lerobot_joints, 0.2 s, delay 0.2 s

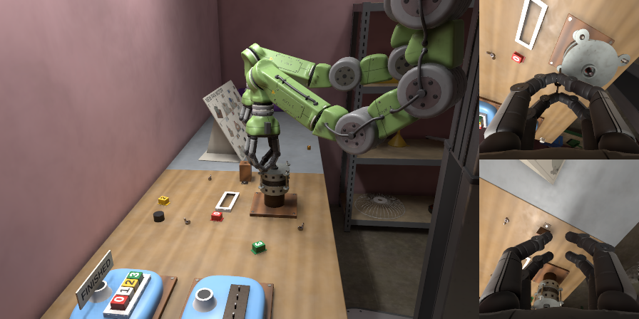R joints 5 -8 73 40 131 134 -91, 530 -237 174, 0 0 -100, -80 -60 0, 19, tips 19 -17 146, 18 18 146, -18 18 147, -18 -18 147. L joints -27 -8 47 76 99 163 162, 440 48 154, 0 12 -99, -85 -52 -6, 0, tips 18 2 144, 18 -8 145, -18 -4 145, -18 4 145. Torso joints 797. Base. Camera 214 987 563, 28 -89 -37, -96 -28 -4
{"right_j1.pos": 5.1, "right_j2.pos": -7.6, "right_j3.pos": 73.0, "right_j4.pos": 40.2, "right_j5.pos": 130.8, "right_j6.pos": 133.5, "right_j7.pos": -91.3, "right_grip.pos": 15, "right_thumb_x.pos": 18.8, "right_thumb_y.pos": -17.5, "right_thumb_z.pos": 146.4, "right_index_x.pos": 18.4, "right_index_y.pos": 17.6, "right_index_z.pos": 146.5, "right_middle_x.pos": -18.4, "right_middle_y.pos": 17.8, "right_middle_z.pos": 146.5, "right_ring_x.pos": -18.4, "right_ring_y.pos": -17.9, "right_ring_z.pos": 146.6, "left_j1.pos": -26.7, "left_j2.pos": -8.3, "left_j3.pos": 46.9, "left_j4.pos": 76.4, "left_j5.pos": 99.3, "left_j6.pos": 163.2, "left_j7.pos": 161.6, "left_grip.pos": 0, "left_thumb_x.pos": 18.2, "left_thumb_y.pos": 2.5, "left_thumb_z.pos": 143.8, "left_index_x.pos": 18.4, "left_index_y.pos": -8.5, "left_index_z.pos": 145.1, "left_middle_x.pos": -18.4, "left_middle_y.pos": -3.9, "left_middle_z.pos": 144.8, "left_ring_x.pos": -18.4, "left_ring_y.pos": 4.5, "left_ring_z.pos": 144.6, "t1.pos": 797.4, "forward.pos": 0.0, "left.pos": 0.0, "turn_left.pos": 0.0}

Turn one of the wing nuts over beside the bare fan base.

{"right_j1.pos": 5.1, "right_j2.pos": -7.6, "right_j3.pos": 72.9, "right_j4.pos": 40.2, "right_j5.pos": 130.8, "right_j6.pos": 133.5, "right_j7.pos": -91.2, "right_grip.pos": 15, "right_thumb_x.pos": 18.7, "right_thumb_y.pos": -17.6, "right_thumb_z.pos": 146.3, "right_index_x.pos": 18.4, "right_index_y.pos": 18.5, "right_index_z.pos": 146.2, "right_middle_x.pos": -18.4, "right_middle_y.pos": 18.2, "right_middle_z.pos": 146.6, "right_ring_x.pos": -18.4, "right_ring_y.pos": -18.2, "right_ring_z.pos": 146.7, "left_j1.pos": -26.6, "left_j2.pos": -8.2, "left_j3.pos": 45.7, "left_j4.pos": 77.3, "left_j5.pos": 99.9, "left_j6.pos": 162.6, "left_j7.pos": 162.1, "left_grip.pos": 0, "left_thumb_x.pos": 18.2, "left_thumb_y.pos": -32.5, "left_thumb_z.pos": 116.8, "left_index_x.pos": 18.4, "left_index_y.pos": 45.5, "left_index_z.pos": 83.1, "left_middle_x.pos": -18.4, "left_middle_y.pos": 46.1, "left_middle_z.pos": 89.8, "left_ring_x.pos": -18.4, "left_ring_y.pos": -45.0, "left_ring_z.pos": 90.4, "t1.pos": 797.6, "forward.pos": 0.0, "left.pos": 0.0, "turn_left.pos": 0.0}
